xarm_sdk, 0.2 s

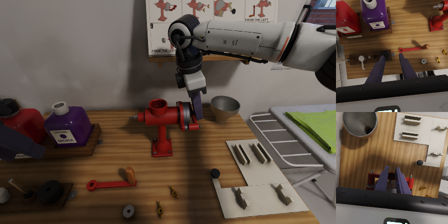R 539 -151 167, 2 -25 -97, -100 3 -3, 21. L 369 266 231, 34 0 -94, 0 -100 0, 44. Base. Head -6 38. Camera 156 -10 479, 79 -8 -61, -10 -100 0
right.set_servo_cartesian([538.9, -151.2, 166.6, -178.1, -14.7, -92.3])
right.set_gripper_position(136)
left.set_servo_cartesian([368.7, 266.0, 230.7, -179.9, -20.0, -0.2])
left.set_gripper_position(290)
base.move(0.0, 0.0, 0.0)
head.move(-5.7, 37.8)

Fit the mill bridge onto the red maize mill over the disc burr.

right.set_servo_cartesian([538.6, -143.8, 166.7, -178.1, -13.8, -92.0])
right.set_gripper_position(0)
left.set_servo_cartesian([368.9, 266.8, 230.2, -180.0, -20.0, -0.2])
head.move(-5.7, 37.9)
